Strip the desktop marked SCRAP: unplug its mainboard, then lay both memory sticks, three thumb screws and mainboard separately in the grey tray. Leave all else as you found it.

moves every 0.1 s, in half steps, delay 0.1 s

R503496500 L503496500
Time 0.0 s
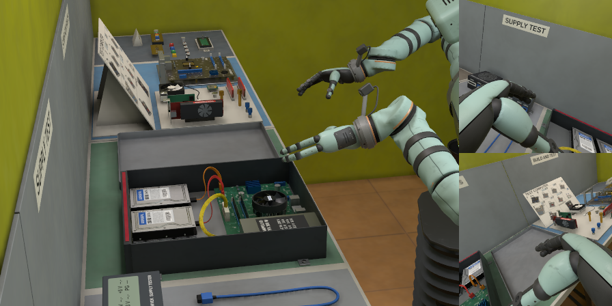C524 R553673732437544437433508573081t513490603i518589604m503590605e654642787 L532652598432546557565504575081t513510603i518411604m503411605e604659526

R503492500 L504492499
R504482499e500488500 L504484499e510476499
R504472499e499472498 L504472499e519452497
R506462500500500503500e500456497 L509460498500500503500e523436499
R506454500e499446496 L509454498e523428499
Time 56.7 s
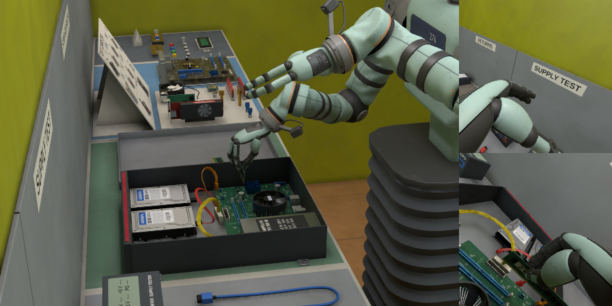C524 R502692664480598497403480485000t513535604i518544605m504545605e577677725 L511602552418545535541504591081t513510603i518411604m503411605e606606509

R485496625499500517500e546454604
R485498625499502517500e548448594
R485500625499502514500
R485502622498500513500
R485506622498500513500
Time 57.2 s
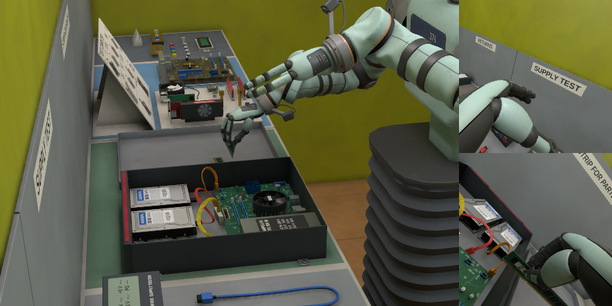C524 R496691702465594495407465486000t513535604i518544605m504545605e591660757 L511602552418545535541504591081t513510603i518411604m503411605e606606509

R486508624499500511500t506533479m500486491
R486508624499500511500
R485506622499502511500
R486506621499502511500
R486510618499500511500
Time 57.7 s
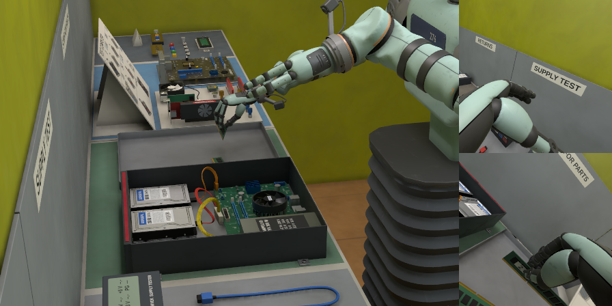C524 R491694733457590494411456487000t513535604i518544605m505545605e597649767 L511602553418546535541504591081t513510603i518411604m503411605e606606509

R489528606498500513500
R490544589498500515500
R495550558498500515500
R500546527498502513500
R501526507499502508500
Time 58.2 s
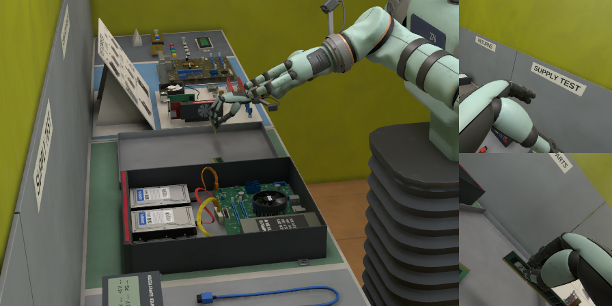C524 R487703759446584491417445487000t513535604i518544605m505545605e595647767 L511602553418546535541504591081t513510603i518411604m503411605e606606509

hold
hold
hold
hold
hold
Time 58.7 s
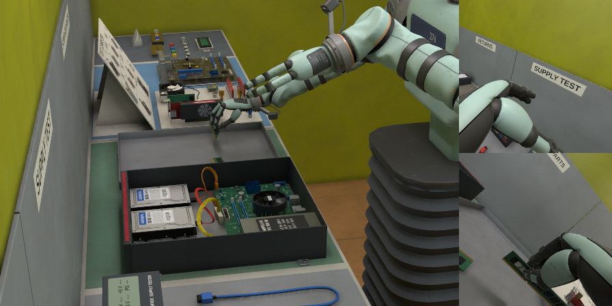C524 R487707760443582491419442488000t513535604i518544605m505545605e595651765 L511602553418546535541504591081t513510603i518411604m503411605e606606509

R503496497
R503496495
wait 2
R503496500
hold
R503502500
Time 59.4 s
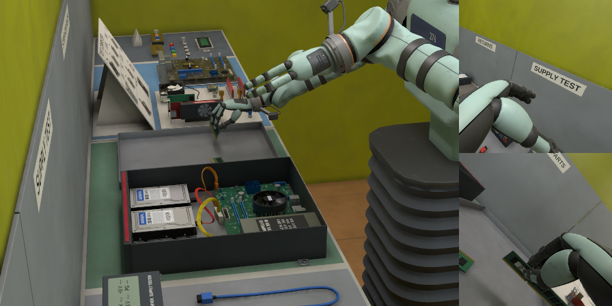C524 R487707760443582491419442488000t513535604i518544605m505545605e595652765 L511602553418546535541504591081t513510603i518411604m503411605e606606509

R503516500
R502524499
R500526500
R502524499
R503524500
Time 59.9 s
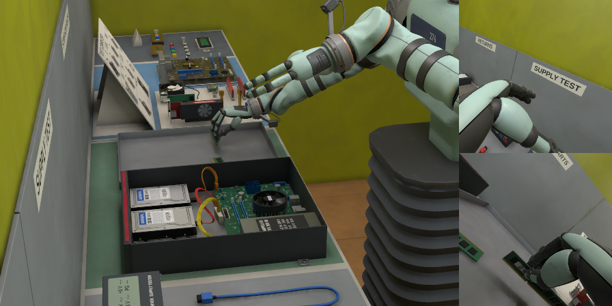C524 R487714760443582491419442488000t513535604i518544605m505545605e593655762 L511602553418546535541504591081t513510603i518411604m503411605e606606509

R502516499
R502504499
hold
hold
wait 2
R503496500t504526486i498481490m500489494
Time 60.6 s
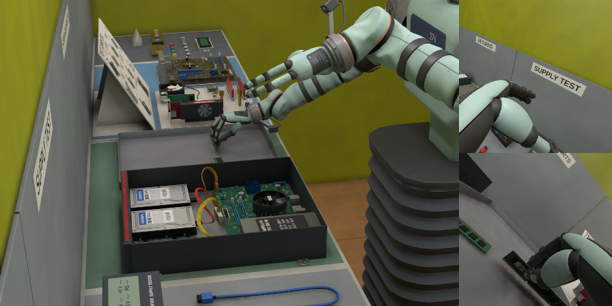C524 R487717760443582491419442488000t513535604i518544605m505545605e592657760 L511602553418546535541504591081t513510603i518411604m503411605e606606509

R506496500t501509496i499493497m500496498
Rt500499500i500501500m499500500
Rm498502500
Rt500499500i500502500m500502500
Rt500499500i500502500m500503500
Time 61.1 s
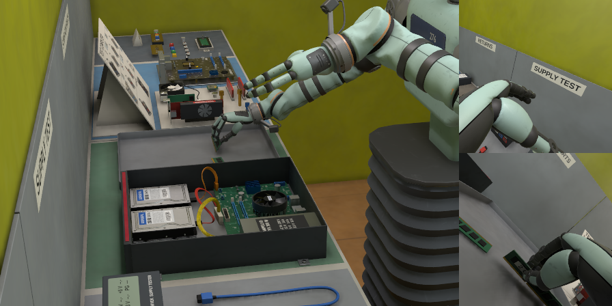C524 R488717760443582491419442488001t513532604i518546606m505546605e592656760 L511602553418546535541504591081t513510603i518411604m503411605e606606509

Rt500495500i500506500m500506500
Rt500494500m499505500
Rt499496500
Rm499501500
hold
